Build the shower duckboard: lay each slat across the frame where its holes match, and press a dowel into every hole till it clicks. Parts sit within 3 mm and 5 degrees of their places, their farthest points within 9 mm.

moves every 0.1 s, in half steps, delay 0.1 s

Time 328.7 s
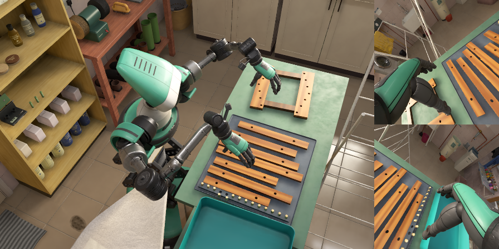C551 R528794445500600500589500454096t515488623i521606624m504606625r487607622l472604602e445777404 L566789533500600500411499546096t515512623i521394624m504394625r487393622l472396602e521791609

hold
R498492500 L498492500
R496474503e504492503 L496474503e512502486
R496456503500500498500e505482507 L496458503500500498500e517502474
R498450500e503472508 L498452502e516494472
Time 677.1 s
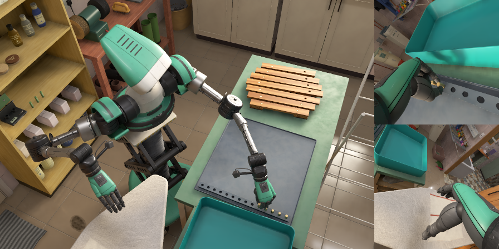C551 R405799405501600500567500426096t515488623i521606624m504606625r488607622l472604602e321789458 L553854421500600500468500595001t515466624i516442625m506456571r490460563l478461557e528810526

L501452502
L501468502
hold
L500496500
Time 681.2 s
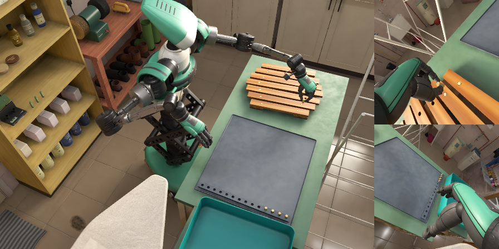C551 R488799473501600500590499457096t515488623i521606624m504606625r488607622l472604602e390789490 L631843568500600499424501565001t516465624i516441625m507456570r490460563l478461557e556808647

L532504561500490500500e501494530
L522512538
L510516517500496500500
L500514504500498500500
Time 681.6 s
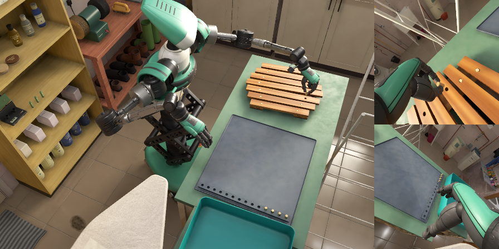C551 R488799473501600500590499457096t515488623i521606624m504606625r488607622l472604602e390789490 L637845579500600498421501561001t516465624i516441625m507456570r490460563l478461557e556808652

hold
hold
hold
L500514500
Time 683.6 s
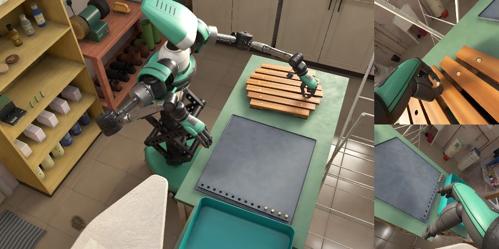C551 R488799473501600500590499457096t515488623i521606624m504606625r488607622l472604602e390789490 L638855581501600499420501560001t516465624i516441625m507456570r490460563l478461557e555812652

L498502498t499498500i501503500
hold
hold
hold
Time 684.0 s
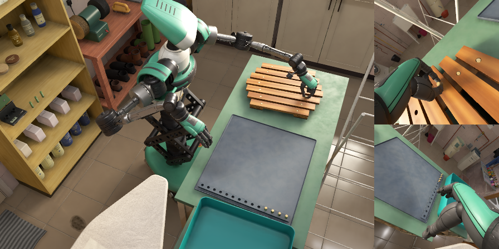C551 R488799473501600500590499457096t515488623i521606624m504606625r488607622l472604602e390789490 L638855581501600499420501560001t515464624i516441626m507456570r490460563l478461557e555812652

hold
L500500500t500499500i500502500
Lt500500499i499500500
Lt500501500i500499500
L500496500t500502500i500498500
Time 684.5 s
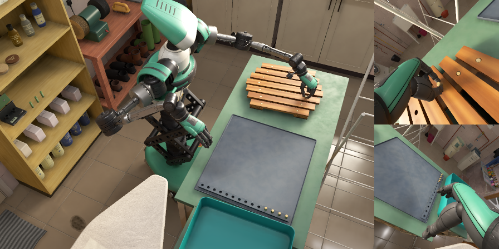C551 R488799473501600500590499457096t515488623i521606624m504606625r488607622l472604602e390789490 L638855581501600499420501560002t515466624i516441626m507456570r490460563l478461557e555812652

L500484500t500502500i500497500
L498472500500500502500t500503500i500496500
L492472505505500506500t500508500i499492500m500500502r500500501l500500501
L489480507509500511500t500513500i499487500r500500502l500500502
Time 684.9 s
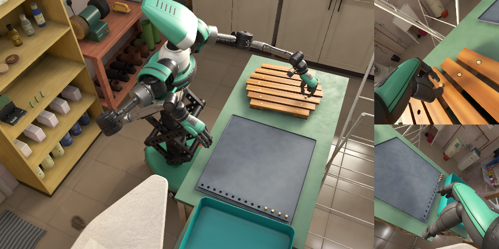C551 R488799473501600500590499457096t515488623i521606624m504606625r488607622l472604602e390789490 L637851581499600500420499560008t515470624i516436626m507456571r490460563l478461557e556810652

L487484507509500513500m500500502
L489488507507502509500m500500502r500500502
L492494505505502506500l501500501
Lm500500502
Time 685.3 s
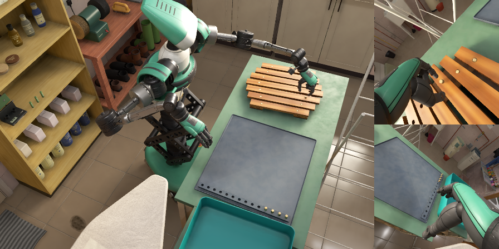C551 R488799473501600500590500457096t515488623i521606624m504606625r488607622l472604602e390789490 L634849583492600505421491560024t515480624i515425626m507456573r490460565l478461559e556808650

L500498500
hold
L498500502
L493510507502498500500
L487520511
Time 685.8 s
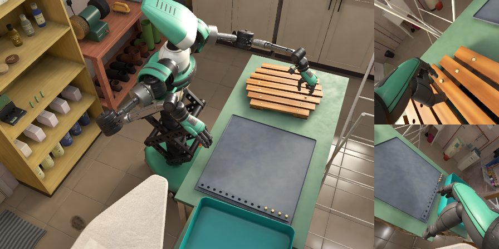C551 R488799473501600500590499457096t515488623i521606624m504606625r488607622l472604602e390789490 L634849583492599506421490560025t515480624i515425626m507456574r490460566l479461559e556808651

L489524509
L494524505
L498530502
L500542504i500501500
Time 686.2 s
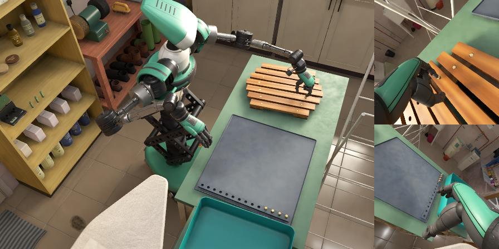C551 R488799473501600500590499457096t515488623i521606624m504606625r488607622l472604602e390789490 L633852584493600505420491560024t515480624i515426625m507456574r490460566l479461559e555810653

L501552506
L501554508
L499556514i500498501
L498554518i500496501
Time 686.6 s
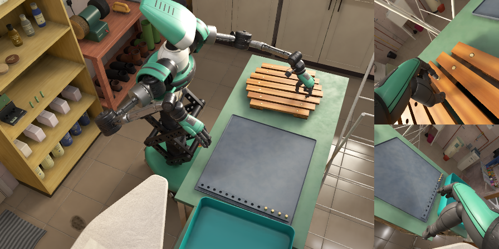C551 R487799473501600500590499457096t515488623i521606624m504606625r488607622l472604602e390789490 L633855584495600503420494560023t515481624i515429624m507456574r490460566l479461559e555812654

L500546516
Li499494502
L499544514
Li498493503
L499542512
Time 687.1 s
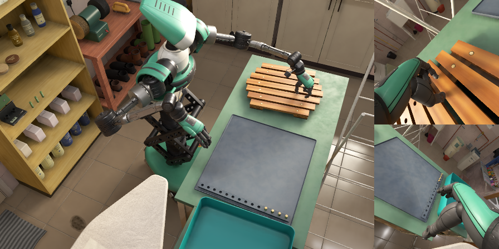C551 R487799473501600500590499457096t515488623i521606624m504606625r488607622l472604602e390789490 L633855584496600503421495560023t515481624i516428624m507456574r490460566l479461559e555812654

L499528510i498493502
L501510506507498507500i498492501e504488496
L504482500502498502500
L507456493498498496500i499494501
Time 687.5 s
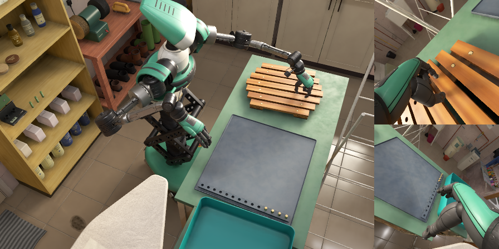C551 R488799473501600500590499457096t515488623i521606624m504606625r488607622l472604602e390789490 L632855585494600504420493560025t515481624i515425626m507456574r490460566l479461559e555811655

L507446491495500490500i501500500
L503458494495500490500i501504499
L502478496i500505499
Li500503499
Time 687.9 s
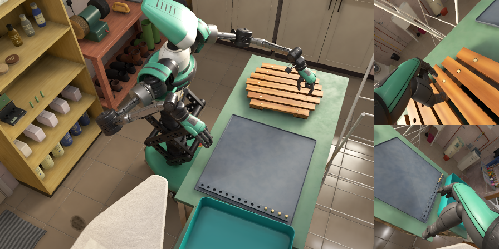C551 R488799473501600500590499457096t515488623i521606624m504606625r488607622l472604602e390789490 L634846583500600501420500560026t515481624i515424626m507456574r490460566l479461559e555809656

hold
hold
hold
B501495493
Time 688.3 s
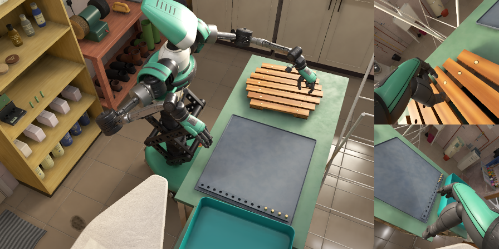C551 R488799473501600500590500457096t515488623i521606624m504606625r488607622l472604602e390789490 L634846583500600501420499560025t515481624i515426625m507456574r490460566l479461559e555809656

L500500500 B504487481
B507477466
B509468454
B510460443
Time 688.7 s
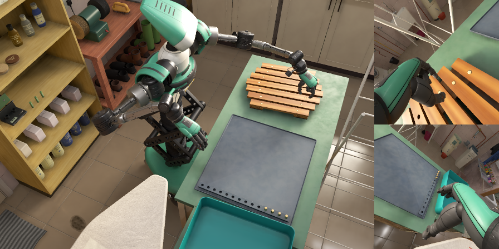C551 R479798465500600499587499451096t515488623i521606624m504606625r488607622l472604602e379789487 L632846565500600500424500565025t515481624i515426625m507456574r490460566l479461559e558809638

B511454435
B512450428
B512448424
B512447422
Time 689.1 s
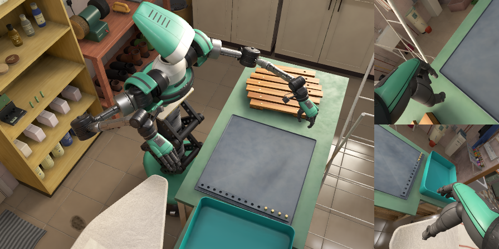C551 R447799442500600500576500435096t515488623i521606624m504606625r488607622l472604602e352789484 L616846510500600501438499579025t515481624i515426625m507456574r490460566l479461559e559809595

B512448424
B512451429
B511456436
B509462445
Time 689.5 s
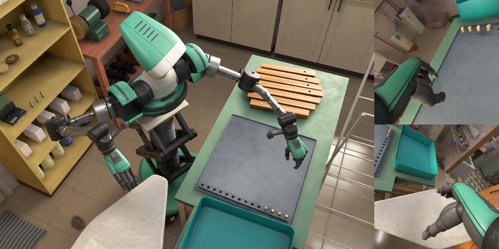C551 R407799425501600500560500420096t515488623i521606624m504606625r488607622l472604602e325789487 L587846455500600501457499590025t515481624i515426625m507456574r490460566l479461559e550809552

B508470456
B506479469
B503489483
hold
